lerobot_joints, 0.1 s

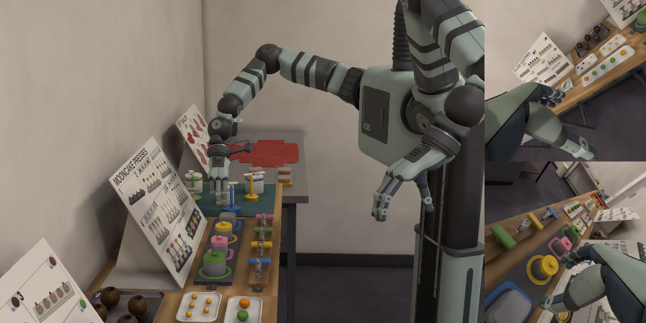R joints 115 46 38 102 17 -21 -101, 486 -176 97, 0 1 -100, 29 96 1, 60, tips 13 3 105, 20 75 106, 5 76 105, -9 34 55. L joints 157 11 -82 126 -62 -16 -48, 307 471 273, 0 0 -100, -100 0 0, 81, tips 13 10 103, 18 -89 104, 3 -89 105, -11 -90 102. Torso joints 807. Base. Camera 805 1329 625, -23 -94 -26, -97 25 -2
{"right_j1.pos": 115.2, "right_j2.pos": 45.9, "right_j3.pos": 38.4, "right_j4.pos": 102.0, "right_j5.pos": 16.9, "right_j6.pos": -21.2, "right_j7.pos": -100.7, "right_grip.pos": 74, "right_thumb_x.pos": 12.6, "right_thumb_y.pos": 3.3, "right_thumb_z.pos": 104.6, "right_index_x.pos": 19.9, "right_index_y.pos": 75.3, "right_index_z.pos": 105.6, "right_middle_x.pos": 5.4, "right_middle_y.pos": 75.6, "right_middle_z.pos": 105.4, "right_ring_x.pos": -8.9, "right_ring_y.pos": 33.5, "right_ring_z.pos": 55.2, "left_j1.pos": 156.5, "left_j2.pos": 10.8, "left_j3.pos": -82.4, "left_j4.pos": 125.7, "left_j5.pos": -62.2, "left_j6.pos": -15.8, "left_j7.pos": -48.4, "left_grip.pos": 100, "left_thumb_x.pos": 12.6, "left_thumb_y.pos": 10.3, "left_thumb_z.pos": 103.3, "left_index_x.pos": 17.8, "left_index_y.pos": -89.0, "left_index_z.pos": 104.3, "left_middle_x.pos": 3.3, "left_middle_y.pos": -89.5, "left_middle_z.pos": 105.3, "left_ring_x.pos": -10.6, "left_ring_y.pos": -90.1, "left_ring_z.pos": 102.1, "t1.pos": 807.3, "forward.pos": 0.0, "left.pos": 0.0, "turn_left.pos": 0.0}

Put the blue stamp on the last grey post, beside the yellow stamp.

{"right_j1.pos": 120.4, "right_j2.pos": 53.4, "right_j3.pos": 35.6, "right_j4.pos": 106.3, "right_j5.pos": 19.7, "right_j6.pos": -17.3, "right_j7.pos": -97.6, "right_grip.pos": 76, "right_thumb_x.pos": 12.7, "right_thumb_y.pos": 2.3, "right_thumb_z.pos": 104.5, "right_index_x.pos": 19.9, "right_index_y.pos": 75.9, "right_index_z.pos": 105.6, "right_middle_x.pos": 5.4, "right_middle_y.pos": 75.9, "right_middle_z.pos": 105.3, "right_ring_x.pos": -9.1, "right_ring_y.pos": 33.6, "right_ring_z.pos": 55.4, "left_j1.pos": 156.5, "left_j2.pos": 10.8, "left_j3.pos": -82.3, "left_j4.pos": 125.6, "left_j5.pos": -62.2, "left_j6.pos": -15.7, "left_j7.pos": -48.3, "left_grip.pos": 100, "left_thumb_x.pos": 12.6, "left_thumb_y.pos": 10.3, "left_thumb_z.pos": 103.3, "left_index_x.pos": 17.8, "left_index_y.pos": -89.0, "left_index_z.pos": 104.3, "left_middle_x.pos": 3.3, "left_middle_y.pos": -89.5, "left_middle_z.pos": 105.3, "left_ring_x.pos": -10.6, "left_ring_y.pos": -90.1, "left_ring_z.pos": 102.1, "t1.pos": 807.3, "forward.pos": 0.0, "left.pos": 0.1, "turn_left.pos": 0.0}
